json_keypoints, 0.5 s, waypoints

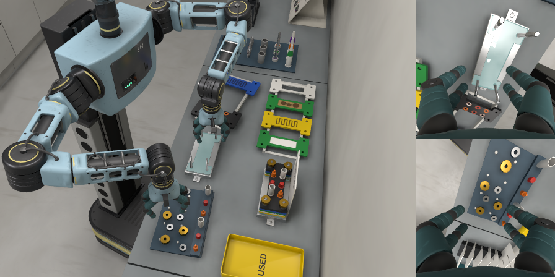R 416 -300 131, 0 0 -100, 77 64 0, 67, tips 19 -42 127, 19 42 127, -19 41 127, -19 -41 127. L 385 34 101, 1 0 -100, -84 -54 -1, 67, tips 19 42 131, 19 -41 131, -19 -42 131, -19 41 131. Base. Camera 798 -768 1115, -31 58 -75, 88 47 1
{"right": {"points": [415.5, -300.0, 251.1, 382.2, -327.8, 131.1, 448.8, -271.7, 131.2], "thumb": [18.6, -41.7, 126.6], "index": [18.6, 41.6, 127.0], "middle": [-18.6, 41.5, 126.9], "ring": [-18.6, -41.5, 126.9]}, "left": {"points": [384.1, 33.7, 221.1, 348.3, 10.4, 100.8, 421.5, 57.4, 101.3], "thumb": [18.6, 41.9, 130.7], "index": [18.6, -41.3, 131.2], "middle": [-18.6, -41.5, 131.2], "ring": [-18.6, 41.1, 131.1]}, "base": [0.0, 0.0, 0.000]}

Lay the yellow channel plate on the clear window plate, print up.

{"right": {"points": [415.6, -299.2, 251.2, 382.1, -327.3, 131.2, 449.2, -270.9, 131.2], "thumb": [18.6, -41.7, 127.1], "index": [18.6, 42.2, 127.1], "middle": [-18.6, 42.2, 127.1], "ring": [-18.6, -42.2, 127.1]}, "left": {"points": [485.8, 171.7, 217.0, 470.9, 130.8, 97.0, 502.3, 212.4, 97.1], "thumb": [18.6, 41.7, 130.7], "index": [18.6, -42.3, 131.1], "middle": [-18.6, -42.5, 131.2], "ring": [-18.6, 41.4, 131.1]}, "base": [-0.1, -0.3, 0.000]}
